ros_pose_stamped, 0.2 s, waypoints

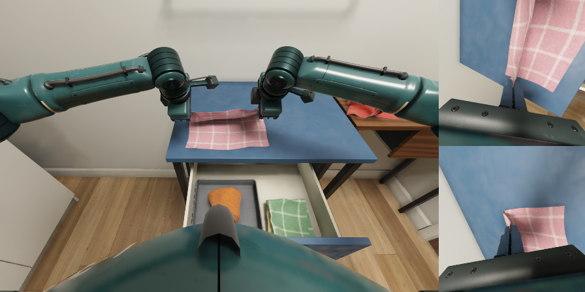R 565 -129 246, 49 0 -87, -87 1 -49, 2. L 552 95 251, 50 -2 -87, -87 0 -50, 2. Base. Head 0 48. Camera 108 0 592, 67 0 -74, 0 -100 0
right_pose: {position: {x: 0.5652, y: -0.1295, z: 0.2465}, orientation: {x: -0.682, y: 0.686, z: -0.182, w: 0.179}}
right_gripper: {position: 0.0020}
left_pose: {position: {x: 0.5516, y: 0.0953, z: 0.2512}, orientation: {x: -0.683, y: 0.684, z: -0.190, w: 0.175}}
left_gripper: {position: 0.0017}
base: {forward: 0.0000, left: 0.0000, turn_left: 0.000}
head: {pan: -0.002, tilt: 0.838}

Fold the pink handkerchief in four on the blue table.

right_pose: {position: {x: 0.5490, y: -0.1304, z: 0.2364}, orientation: {x: -0.680, y: 0.684, z: -0.189, w: 0.187}}
right_gripper: {position: 0.0051}
left_pose: {position: {x: 0.5349, y: 0.0940, z: 0.2401}, orientation: {x: -0.680, y: 0.681, z: -0.199, w: 0.184}}
left_gripper: {position: 0.0000}
base: {forward: 0.0000, left: -0.0002, turn_left: 0.000}
head: {pan: -0.002, tilt: 0.837}
